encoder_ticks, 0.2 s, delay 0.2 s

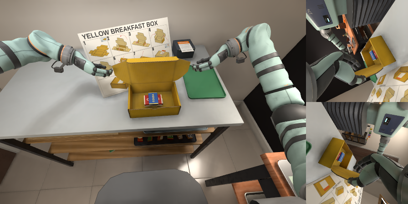R joints 47 45 -10 76 149 -116 -94, 538 -219 1055, 51 63 -59, -78 63 0, 28, tips 13 19 105, 18 60 105, 3 60 105. L joints 79 68 -79 86 -39 66 10, 531 151 1054, 53 -62 -59, 76 65 0, 28, tips 13 -19 105, 18 -60 105, 3 -60 105. Torso joints 285. Base. Camera 112 -5 1403, 58 -4 -81, -7 -100 1
2586,2562,1933,2910,3747,726,982,28,13,19,105,18,60,105,3,60,105,2944,2820,1149,3031,1599,2796,2161,28,13,-19,105,18,-60,105,3,-60,105,285,0,0,2048

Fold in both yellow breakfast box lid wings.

2611,2485,1916,2845,3667,751,932,28,13,19,105,18,60,105,3,60,105,2935,2724,1142,2946,1590,2778,2151,27,12,-20,104,18,-60,105,3,-60,106,285,0,0,2048
